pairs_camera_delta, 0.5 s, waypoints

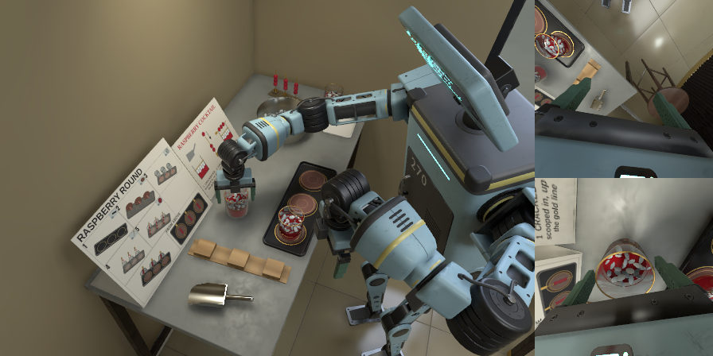R -107 68 1357, -1 68 74, 99 -8 8, 102. L 144 166 912, -2 68 74, 19 72 -66, 110. Base. Camera 1970, 1 -68 -74

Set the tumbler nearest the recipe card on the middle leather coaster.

R: position x=+0 y=+0 z=+0 grip=-32 | L: position x=+0 y=+0 z=+0 rotation rx=+0.0 ry=+0.0 rz=-0.1 | base forward=+0 left=+0 turn_left=+0.0
